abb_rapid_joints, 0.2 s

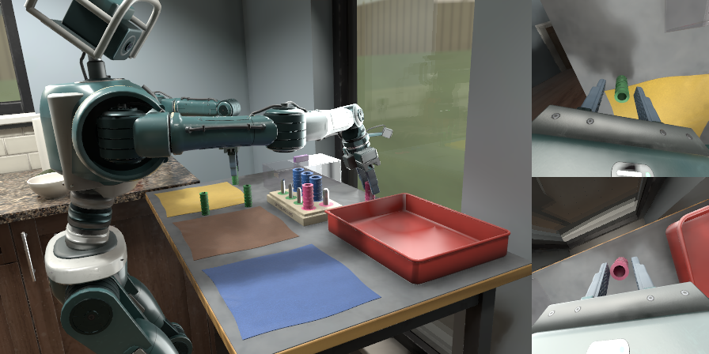R joints 86 14 -91 48 -104 74 -135, 677 -140 49, 30 -5 -95, -15 -99 0, 40. L joints 84 61 -88 111 85 -88 25, 426 273 50, 1 0 -100, -43 -90 -1, 51. Torso joints 416. Base. Camera -12 -1052 406, 37 89 -27, 91 -40 -6
T_ROB_R: MoveAbsJ [86.5,13.6,-91.0,47.8,-103.7,73.6,-134.8], vmax, fine, tool0;
T_ROB_R: g_MoveTo 39.7;
T_ROB_L: MoveAbsJ [84.0,61.1,-87.9,111.5,85.5,-87.7,25.0], vmax, fine, tool0;
T_ROB_L: g_MoveTo 50.9;
Set_torso [415.9];
Set_base [0.0,0.0,0.0];

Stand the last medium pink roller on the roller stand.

T_ROB_R: g_MoveTo 36.7;
Set_base [-0.1,0.0,0.0];
